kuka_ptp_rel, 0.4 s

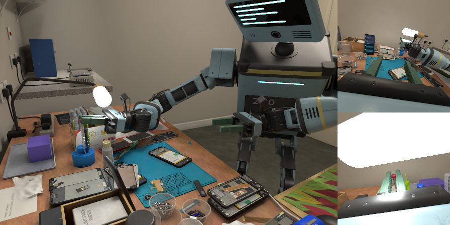R joints 58 58 -22 92 -40 -51 -89, 649 -609 920, 77 -60 21, -62 -79 3, 13. L joints 126 8 -113 109 -27 -47 -60, 492 -194 898, 51 -86 -1, -86 -51 0, 60. Torso joints 283. Camera 1233 -104 1169, -90 -33 -30, -34 94 0

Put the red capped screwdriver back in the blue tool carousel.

R: PTP_REL {A1 -0.19, A2 -0.24, A3 -0.03, A4 -0.27, A5 -0.52, A6 0.09, A7 0.40}
R: GRIP(0.0)
